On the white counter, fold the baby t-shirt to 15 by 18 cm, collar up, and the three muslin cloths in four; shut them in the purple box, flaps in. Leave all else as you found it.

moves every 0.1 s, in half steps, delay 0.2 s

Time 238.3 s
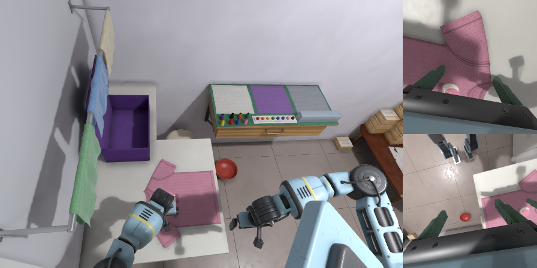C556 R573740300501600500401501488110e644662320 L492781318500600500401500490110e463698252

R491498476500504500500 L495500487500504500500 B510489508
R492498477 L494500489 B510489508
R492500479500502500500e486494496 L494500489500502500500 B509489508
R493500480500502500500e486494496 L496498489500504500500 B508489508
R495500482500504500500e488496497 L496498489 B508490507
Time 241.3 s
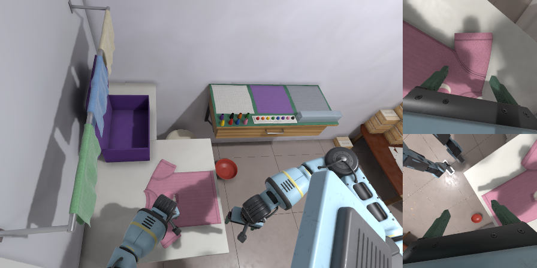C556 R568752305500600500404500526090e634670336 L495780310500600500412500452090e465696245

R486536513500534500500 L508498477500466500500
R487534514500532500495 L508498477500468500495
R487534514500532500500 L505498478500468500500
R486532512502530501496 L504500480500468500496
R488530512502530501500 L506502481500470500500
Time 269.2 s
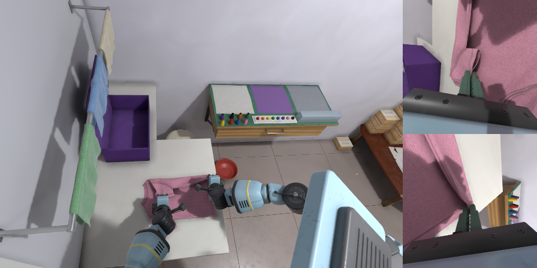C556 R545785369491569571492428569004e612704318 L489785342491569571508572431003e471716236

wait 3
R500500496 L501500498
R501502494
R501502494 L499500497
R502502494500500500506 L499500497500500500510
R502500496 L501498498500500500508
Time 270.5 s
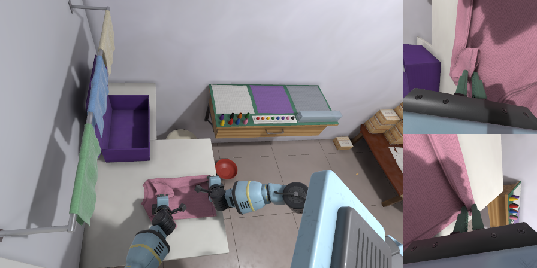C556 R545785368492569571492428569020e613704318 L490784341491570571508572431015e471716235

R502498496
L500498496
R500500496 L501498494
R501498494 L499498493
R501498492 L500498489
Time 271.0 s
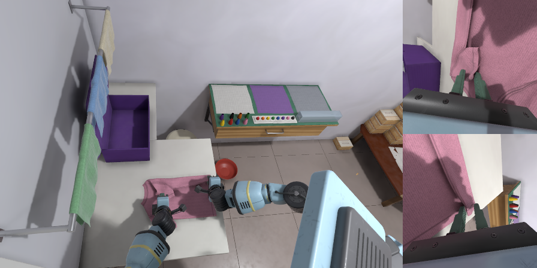C556 R545785367491569571492428569020e613703318 L490784341491570571508572431022e471716234

R503498488 L502498486
R502498481498500499500 L503498482
R501498477 L503496477498500499500
R504498471498500499500 L504496471
R504498467496500500500 L504496467496500498500e494496473
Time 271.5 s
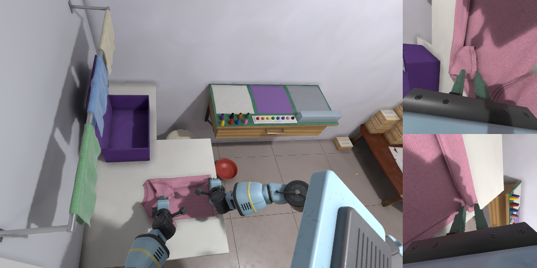C556 R546784363492570571492429569020e613702319 L490783336491570571508571430022e469715231

R503496462 L505494463e496500470
R505496463496500498500 L505494463497500501500e496500468
R504500476 L504500476497500501500e497500481
L501498494e499500493
hold
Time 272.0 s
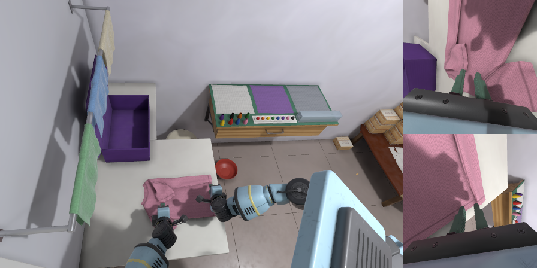C556 R547783354492572569491431571020e614700321 L491782328491572569508570429022e468714224

R500500500
R502498496497500501503 L501498498498500499504
R503494484489500500500 L504494486490500498500
R503488473481500498504 L506490472482500497503
R504486467477500497500 L508490466477500497500
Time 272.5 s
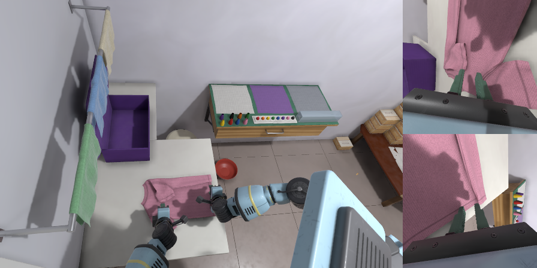C556 R547783352492574566491433574023e615700322 L492782327492574567509567427026e467713224

R506488466477500497503 L509492465475500498504
R505490467477500497500 L509492469475500498500
R504492467477500497500 L506492470477500497503
R505494467477502497500 L506496470479500498500
R505494469477502499506 L506498470477500497504
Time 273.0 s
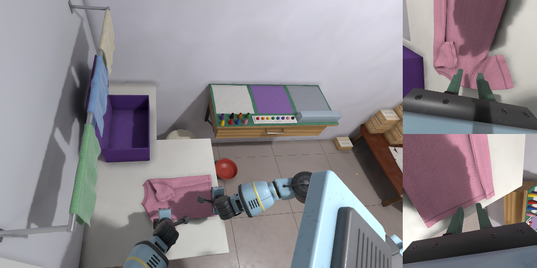C556 R548780344494586550489450586030e619696325 L494779318494587550510550414036e465708225

R504498471479500498500 L507498475477500497500
R505500474479500498500 L506498476479500498500
R503500473479500498500 L506500476481500498500
R505502474481500498503 L506502476481498498504
R505504474481500498500 L508506477479498498500
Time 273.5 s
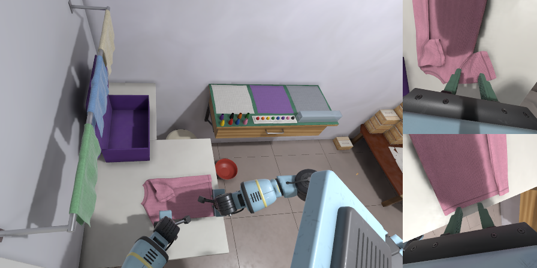C556 R549779336496595532489468594036e621695327 L495779311496595532511532406040e464706227

R504506476481500498500 L505506478479500498500
R503508477481500498500 L504508480482500497500
R503508477481500498504 L506510481482500497504
R503510477482500497500 L506512481481500498500
R502512479482500497500 L503514482481500498500
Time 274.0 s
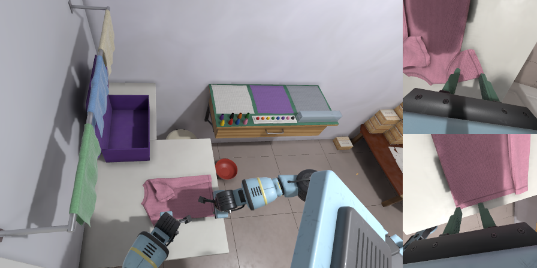C556 R550781329498599514488485598043e623698327 L497781305499599515512515402048e465706230

R502516479481500498500 L503516482484500497500
R503516482483500499500 L505516485484500497500
R503510488 L504510491
L501502498496500500503
hold
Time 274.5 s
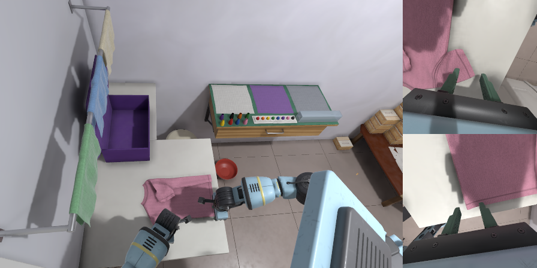C556 R551784324500600500488500599043e623702326 L498784301500600500512500401048e466708233

hold
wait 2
R499508502 L500510500
R501518503 L502518501
R502520501 L502520501
R502516501 L501518503
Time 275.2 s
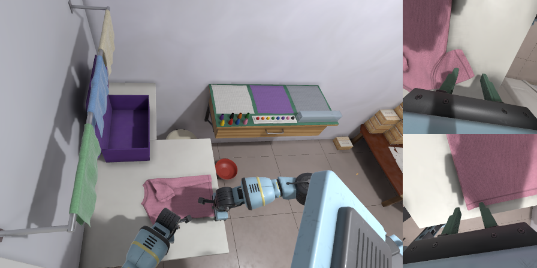C556 R551786324500600500488500599043e623702325 L498786301500600499512499401051e467709234

R500514500 L502514501
R500512500 L500512500
R500510500 L500510500
R500508500 L500510500
R500506500
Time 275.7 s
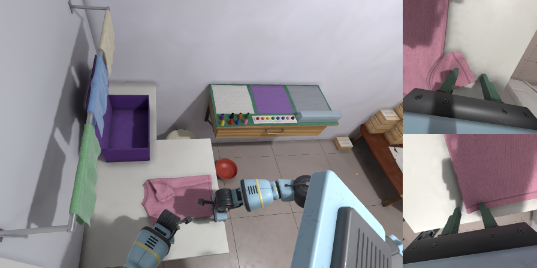C556 R551790324500600500488500599043e623705324 L499790301500600500512500401051e468711235

L501506498
L500506500500500500500
R500506500498500499500
hold
hold
L500504500498500499496
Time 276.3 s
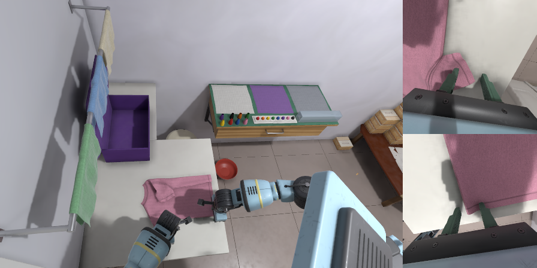C556 R551790324500600500488500599043e622705324 L499790301500600500512501401051e468711234

R501506503498500499496 L499504502498500499492
R500506504 L500506504
R500506504500500500495 L500506504500500500496
R500506504 L498504504
R500506504498500499497 L499504502498500499497
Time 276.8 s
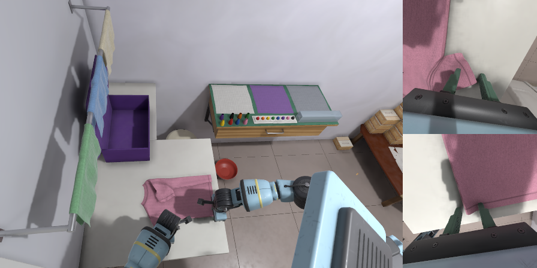C556 R551790325500600501488499599035e622705324 L499790302500600501512501401039e468711235

L498504504
R501506503498500499497 L498504504497500501496
R500506504 L498506506
R500506504500500500497 L498506504500500500497
R500506504 L498506504
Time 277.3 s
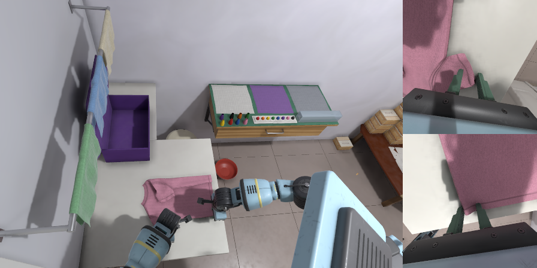C556 R551790326500600500488500599029e622705324 L499790303500600500512500401031e468712236

R500506504498500499497 L498504504498500499496
L498504506
R500506504500500500497 L498506504500500500497
R500506504 L498506504500500500500
R500506504500500500497 L498504504498500499496
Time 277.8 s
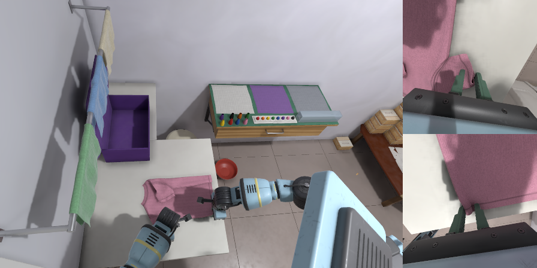C556 R551790327500600500488500599019e622705324 L498790304500600501512501401021e469712236

R501506507 L499504506
R500506504498500499497 L499506506499500502497
R500506504
R500506504500500500495 L498506504500500500495
hold
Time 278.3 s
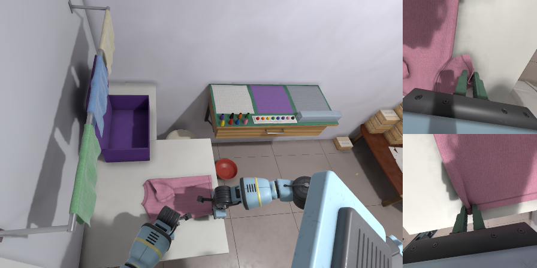C556 R551790328500600500488500599013e621705323 L498790305499600500512501401014e469712237

R500506504500500500495 L498506504498500499495
R499506506 L498506504
R500506504 L498506504
hold
hold
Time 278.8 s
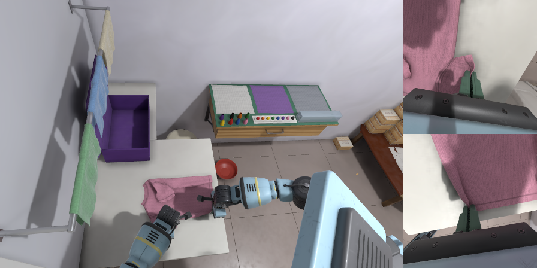C556 R551790329500600500488500599003e621705323 L498790306500600500512500401003e469712238

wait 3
R501500503 L498494504
R500496504 L498482506
R500490504 L498472510
R501488503 L499468513
R501488503 L497468516
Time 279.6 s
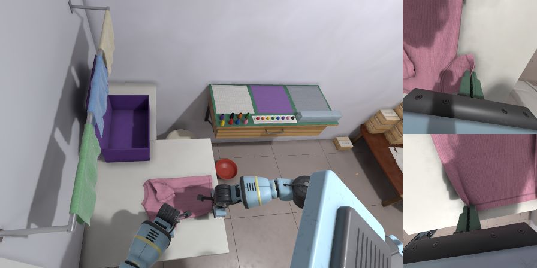C556 R551789329500600500488500599003e622704324 L498787307500600500512500401003e469711239

R498490504 L497468518
R498492506 L497468523
R499492506 L498466525
R499492506 L497468527
R501494509 L496472529
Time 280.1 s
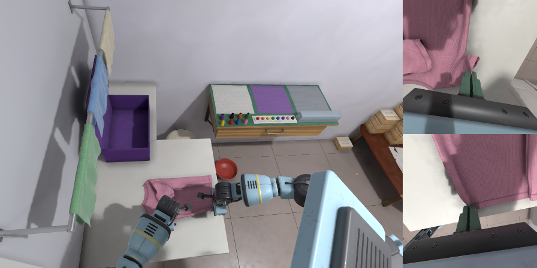C556 R551786331500600501488500599003e622702325 L497778313500600500512500401003e469708242

R499494508 L495478531
R498494510 L494480534
R500496511 L495482537
R500496511 L494482539
R500496511 L496488540
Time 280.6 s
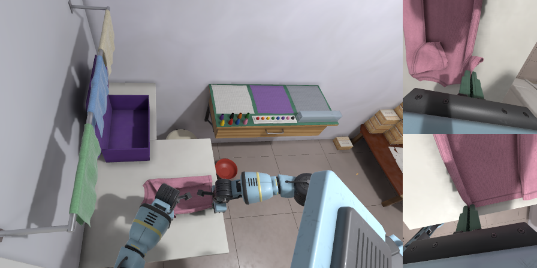C556 R550784333500600500488500599003e622701325 L496771322500600500512500401003e471706249

R498498510 L495492541
R498500510 L496500540
R499500513 L495506541
R499502513 L495514541
R500504511 L494518543
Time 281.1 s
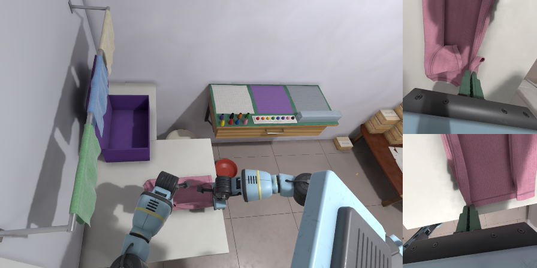C556 R550783336500600500488500599003e621701325 L494770333500600500511500401003e476706258

R498504510 L495518541
R498502510 L496520535
R501502509498500499500 L496520529
R501504509 L496520524502500501500
R499504508496500500500 L497520523
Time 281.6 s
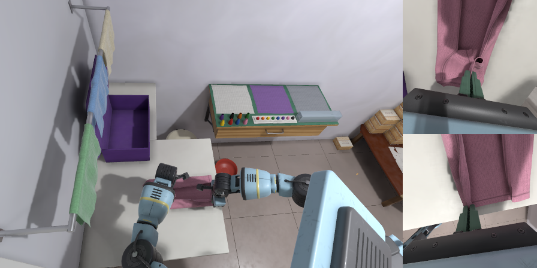C556 R550784339500600500488500599003e620701324 L493775343500600500511500401003e483707267

R499504506496500500500 L498520521504500502500
R499504506494500499500 L498520521
R500504504494500499500 L497522516504500500500
R498506504492500499500 L498522514506500501500
R500506504492500499500 L500522511506500501500
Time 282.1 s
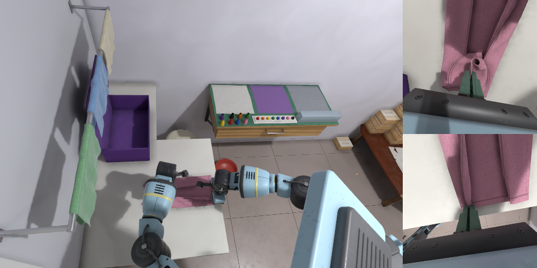C556 R549785341500600495488505599003e618703322 L492780349500600502512502401003e488708272

L500514504
hold
R500500500
hold
R500500500498500499510 L500500500500500500511
R500500500498500499508
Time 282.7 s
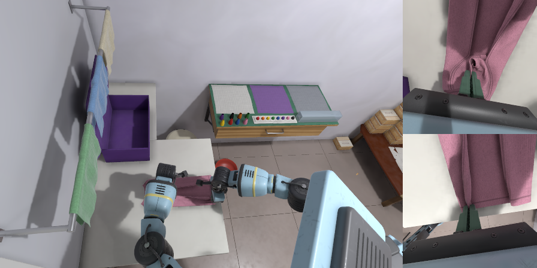C556 R549786342501600492488508599003e616703321 L492783350499600505512505401003e489710272

R500500500500500500500 L499500502
hold
R499500502500500500511 L500500500500500500514
R499500502 L499500502
hold
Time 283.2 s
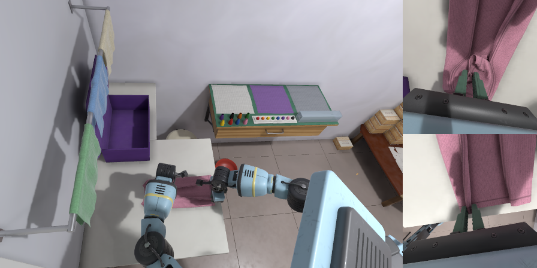C556 R549786342501600491488509599011e616703321 L492783350499600505512505401021e489710272

R501502503502500501500 L499500506
R499502506 L501500509502500501500
R501502509504500500500 L502500512504500500500
R498500510506500501500 L499500513506500501500
R499500513506500501500 L497500516508500501500
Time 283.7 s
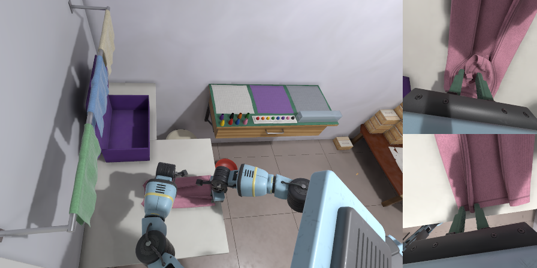C556 R549786343501600492488508599022e616703320 L492783352499600506512506401028e490709273

R497500516506500501500 L498500521508500501500
R498500519508500501500 L499500523508500501500
R497500523508500501500 L498500525510500502500
R498500525508500501500 L494500528510500502500
R497500523510500502500 L495500526511500500500
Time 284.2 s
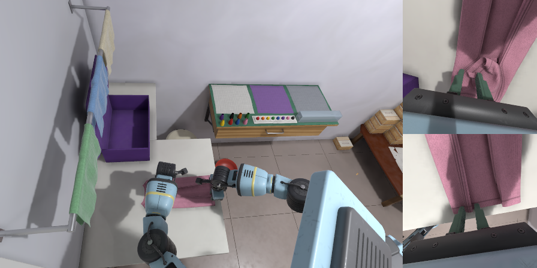C556 R549786347500600499488501599022e615703320 L492783357498599513512514402028e492709275

R497500523511500500500 L498498525513500501500
R498500521511500500500 L497498523513500501500
R496500514508500501500 L497498516511500500500
R501498509508500501500 L500498511510500502500
R502492505508500501500 L499494506512500503500
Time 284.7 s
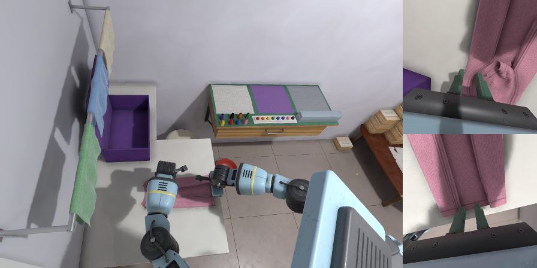C556 R548786353499600508488492599022e614702320 L491783363497597524512524404028e493710276

R502486501506500501500 L502486501513500501500
R505476498506500501500 L503478497511500500500
R508468497506500501500 L505470498508500501500
R512464498506500501500 L507466499508500501500
R512464497504500500500 L508466497508500501500
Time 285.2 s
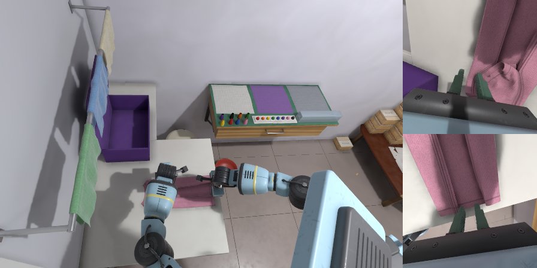C556 R549782353498599515488485598022e619698325 L491779364496594533511534406028e487710270

R516466494504500502500 L508470492506500501500
R517466490504500502500 L509470489504500500500
R525468482504500500500 L512470481504500500500
R532466477504500500500 L514470473
R539466471504500500500 L516472463502500501500
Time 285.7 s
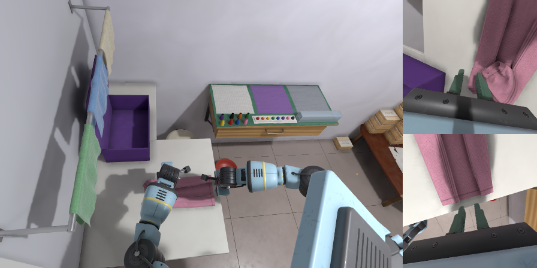C556 R553772352497598519488480597022e627691331 L494770362495592539511539409028e481708265

R544466464 L521470457503500499500
R551466459503500499500e548464521 L523470451503500499500
R554466456504500500500 L525470448
R556466450 L527472442502500501500
R556468452502500501500 L525472443
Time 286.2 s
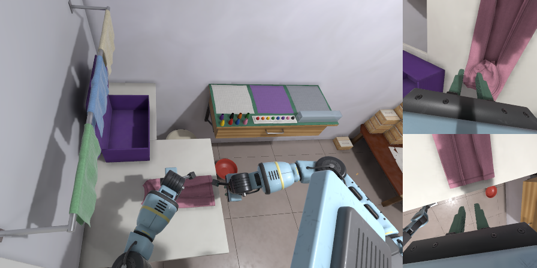C556 R565763342497597524488476596022e640682337 L499762351495591542511542410028e473706255

R535478469 L516482463
R514494488
hold
L499502502
hold
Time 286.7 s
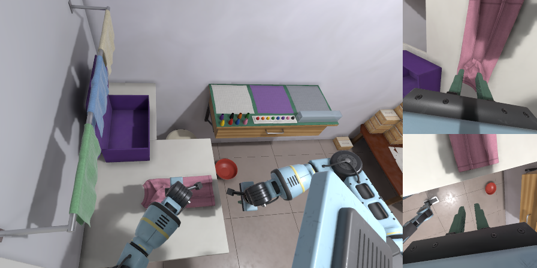C556 R574757334496597526488474596022e647679339 L503757341494590542511543410028e470705250

hold
B500499502
B502496507
B505491514
B508486522
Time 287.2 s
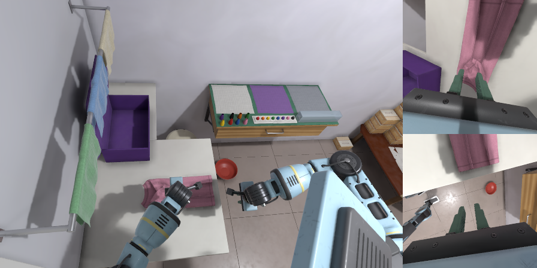C556 R574757334497597525488474596022e646679339 L503757341494591542511542410028e471705249

B511481529
R501500503 B513477536
B515473543
B517471547
B519468552
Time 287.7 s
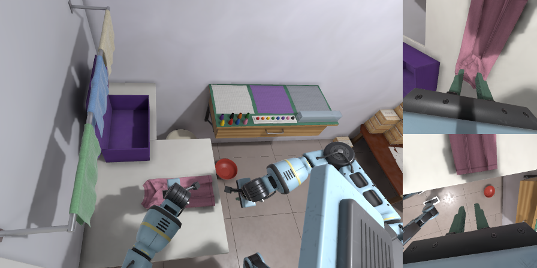C556 R571757339494597525478474594022e642679353 L499757338490591541521543412028e478705243

B521466555
B522464558
B522464559
R500500500 B521464559
B521464559
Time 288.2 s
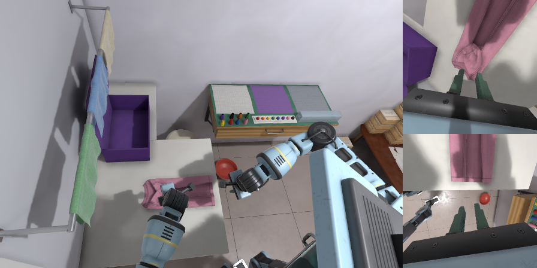C556 R563757348489597523460475588022e629679376 L493757332482591538538542418028e492705234

B521466556
B520467554
B519469551
B517471546
B514474540
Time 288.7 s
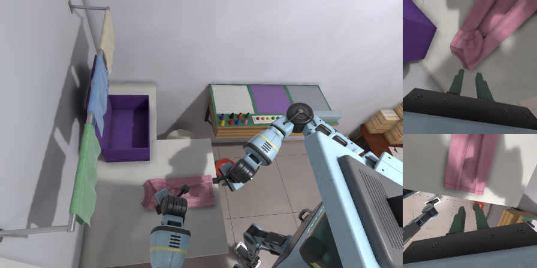C556 R553757355485597520442475577022e612679396 L488757325474591534554542428028e507705228

B512479534
B510483528
B507488520
B504492513
hold
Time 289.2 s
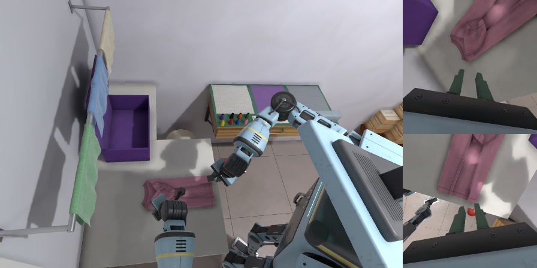C556 R546757358482597518432475569022e601679405 L486757320470591530563542435028e516705227

B502497506
B506493514
B511487526
B516481537
B520477547
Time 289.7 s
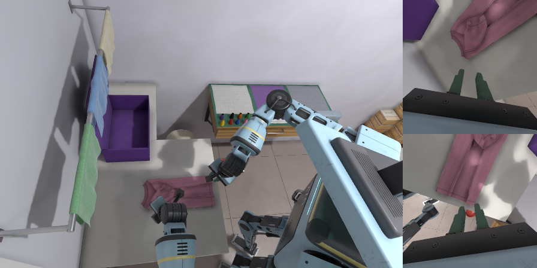C556 R544757357481597518429474566022e595679408 L485757317469590529566543438028e520705226

B524473554
B527470561
B529468567
B531467570
B532465573
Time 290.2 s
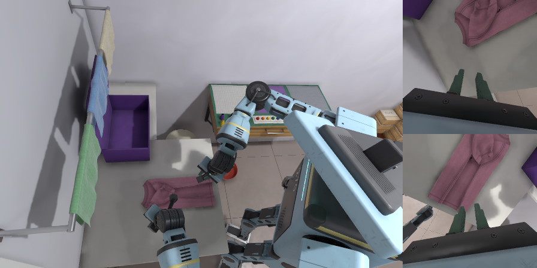C556 R530757358478597513418474551022e568679418 L480757307464590522577543452028e533705224

B533465574
B532466571
B530468568
B527470564
B525472558
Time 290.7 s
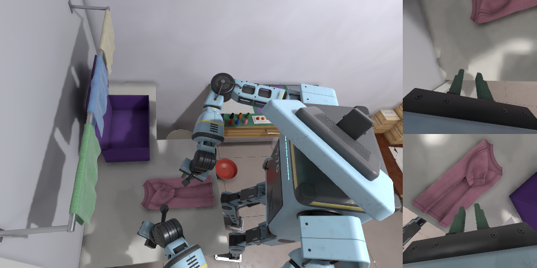C556 R511757354476597507407475527022e532679422 L476757292459591512587542474028e549705225

B522476550
B518480541
B513485532
B508489521
B504495510
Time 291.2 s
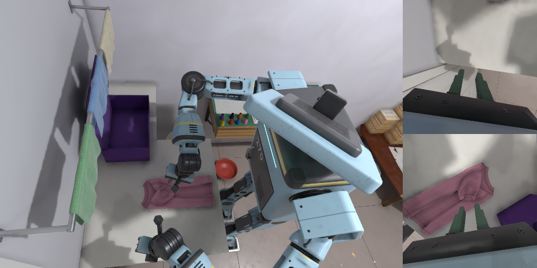C556 R498758348475597502404475509022e508679419 L476758280458591504590542492028e560705228

hold
hold
hold
hold
hold
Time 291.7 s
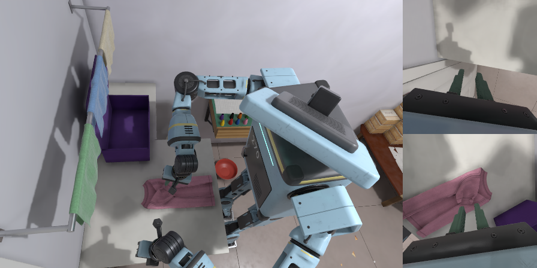C556 R497757346475597502403475506022e506679419 L477758278458591503590542494028e561705229

R519506517494494498504 L527504518506498496503
R539512532488488497507 L552510536510494491506
R547514542485486495500 L563512545511492490500
R545514541485484495504 L563510547510494491500
R542516538487486494500 L562512544512494492500
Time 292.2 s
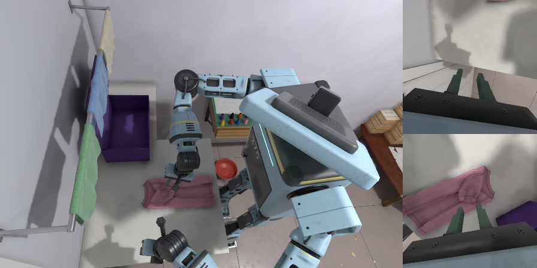C556 R502759351476597495403476502029e507681428 L484759283461592506592539499034e563707228

R542516533487486494504 L560514543513494490505
R543516532487488494500 L559514545511494490500
R542516529489490495503 L558514547510496491500
R541516526489490495500 L558516547509498493500
R538516523491492496504e516510538 L555516543509498493505
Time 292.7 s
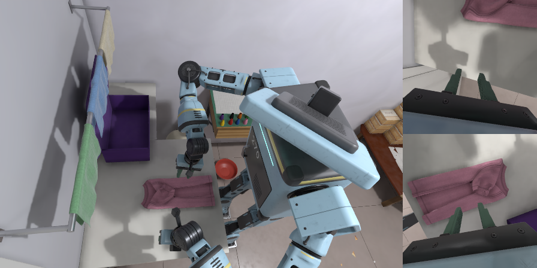C556 R513763361482596480402480493040e512685445 L500762295468594513595531508039e567711228

R538516518491494496500e515510531 L553516545509498493500
R538516514491496496500 L553516545509500493500
R537518510493498495500 L552516546509500493500
R536518507493498495500 L552518546509500493500
R534518506493500497500 L552520546507502494500
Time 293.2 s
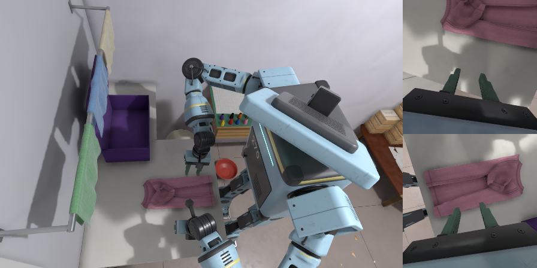C556 R523767366487595470402483489044e516689453 L515766307474594521596524511044e570716230

R534518506493500497500 L550518546507502494500
R534520506493498495500 L547518547509502495500
R534520506493498495500 L547520547509502495500
R534518506494500498500e513518510 L547522547507502494500
R533518505494500498500 L547522547507500494500
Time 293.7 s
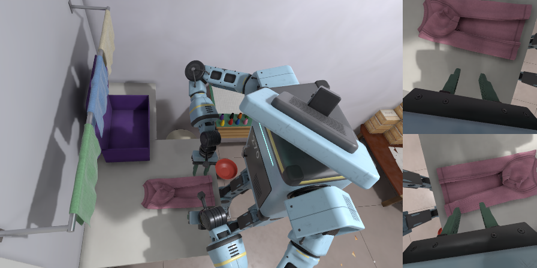C556 R533772367491593464402486488044e520696458 L529771319479593529598519512044e572723234

R531520505495498496500 L547522547508500497500
R531522505495498496500 L546524546508502497500
R529520504 L543524547506502496500
R527522503497500497500 L543526547506502496500
R526522505497500497500 L542524549506500496500e508526527
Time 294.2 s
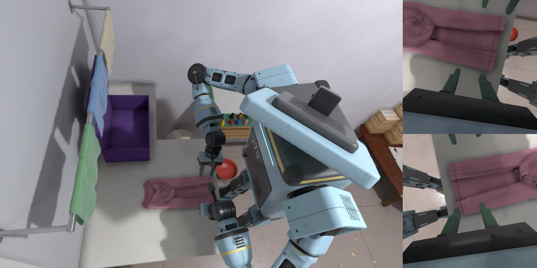C556 R541778369493591460401488488044e524701460 L541777332483592535598514512044e575732241

R524520504 L537522544506500496500e506524527
R514512502e513520506 L523514527
hold
hold
R500500500
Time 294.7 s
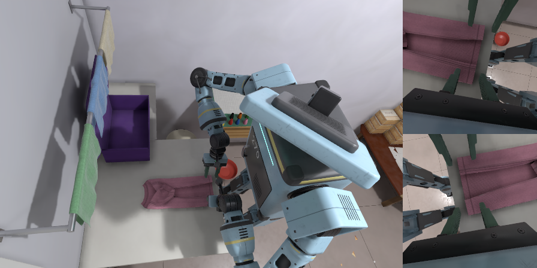C556 R547782369495591459401489489044e527706461 L550782342486591539599510512044e577737246

hold
hold
R496508498 L498510499
R493516497500500500503 L496518500500502500503
R493520497 L496520500
R493518497498500499504 L496516500
